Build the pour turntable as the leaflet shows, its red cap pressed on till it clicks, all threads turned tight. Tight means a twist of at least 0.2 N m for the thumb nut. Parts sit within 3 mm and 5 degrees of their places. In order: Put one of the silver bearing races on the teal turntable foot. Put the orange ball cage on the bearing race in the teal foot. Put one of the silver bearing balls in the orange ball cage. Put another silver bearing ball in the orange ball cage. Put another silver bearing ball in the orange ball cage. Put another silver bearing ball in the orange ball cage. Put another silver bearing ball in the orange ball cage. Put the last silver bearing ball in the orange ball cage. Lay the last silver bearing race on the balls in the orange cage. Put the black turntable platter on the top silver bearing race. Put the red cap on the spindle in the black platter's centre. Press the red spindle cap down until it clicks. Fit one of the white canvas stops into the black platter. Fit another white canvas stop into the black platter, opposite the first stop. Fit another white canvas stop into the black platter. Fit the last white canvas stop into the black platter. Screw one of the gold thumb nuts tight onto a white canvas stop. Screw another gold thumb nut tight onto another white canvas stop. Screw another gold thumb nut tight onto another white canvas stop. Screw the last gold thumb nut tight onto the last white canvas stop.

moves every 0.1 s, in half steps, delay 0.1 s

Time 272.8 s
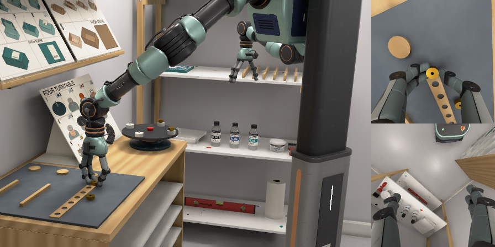C514 R574588834500600500418500443126t500425646i512574647m488574647e617549770 L435639622500600500581500441018t500519646i512485647m488482648e496530608

L504480498t500474487i500518492m500520491
L502462501i500518492m500520491
L505454510500496500500
L510456527502490501500
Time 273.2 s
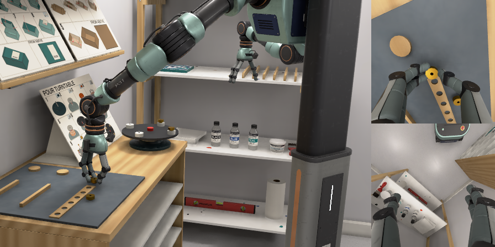C514 R573588834500600500418500443126t500425646i512574647m488574647e617549770 L435634622500600499581500441015t500516645i512486646m488483647e494523605

L518466552502478501500i500519492
L524474577501468498500
L528478594501462498500
L527476598500458500500
